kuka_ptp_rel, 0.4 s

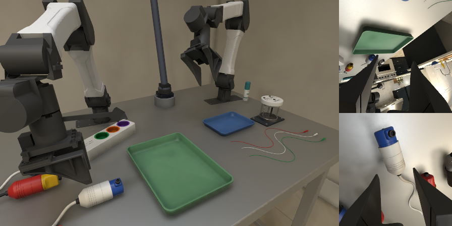R joints -17 26 82 63 83 72, 470 -364 83, 18 7 -98, 98 1 18, 57. L joints 62 -14 112 43 113 -10, 272 53 186, 62 -34 -71, 75 51 41, 56. Camera 856 -334 386, -83 35 -43, 38 92 0

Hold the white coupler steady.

R: PTP_REL {A1 0.17, A2 1.59, A3 0.00, A4 0.00, A5 1.19, A6 -2.10}
L: PTP_REL {A1 1.88, A2 1.22, A3 -1.01, A4 -2.33, A5 1.65, A6 1.34}
